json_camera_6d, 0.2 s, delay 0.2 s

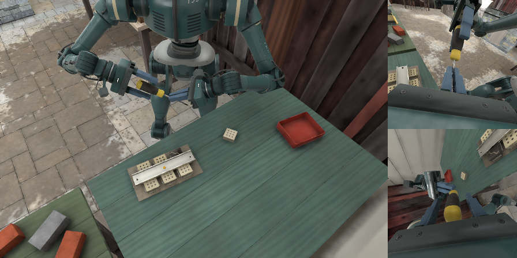R -146 -137 821, 89 33 31, -45 63 63, 62. L -72 -111 844, -91 16 38, 10 -80 59, 4. Base. Camera 837, 0 -59 -81
{"right": {"position": [-0.146, -0.137, 0.821], "rotation": [-0.011, 0.704, -0.710, -0.450, 0.630, 0.632], "gripper": 0.062}, "left": {"position": [-0.072, -0.111, 0.844], "rotation": [-0.403, -0.572, -0.715, 0.100, -0.804, 0.587], "gripper": 0.004}, "base": [0.000, 0.000, 0.000]}

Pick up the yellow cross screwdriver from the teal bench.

{"right": {"position": [-0.138, -0.134, 0.824], "rotation": [-0.012, 0.704, -0.710, -0.451, 0.630, 0.632], "gripper": 0.062}, "left": {"position": [-0.072, -0.111, 0.843], "rotation": [-0.401, -0.572, -0.715, 0.101, -0.804, 0.586], "gripper": 0.000}, "base": [0.000, 0.000, 0.000]}
